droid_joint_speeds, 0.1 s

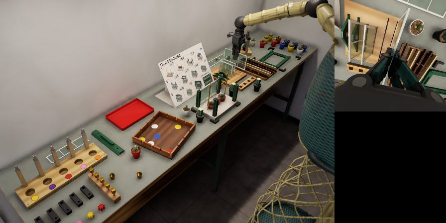R joints 105 46 45 66 -65 -64 11, 884 -530 154, 0 1 -100, -2 -100 -1, 2. Torso joints 807. Base. Camera -72 1218 1134, 54 -57 -62, -73 -69 0

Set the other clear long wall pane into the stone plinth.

[0.17, 0.04, -0.05, 0.10, 0.01, -0.09, 0.03, 1.00, 0.001, 0.000, 0.000, 0.00]
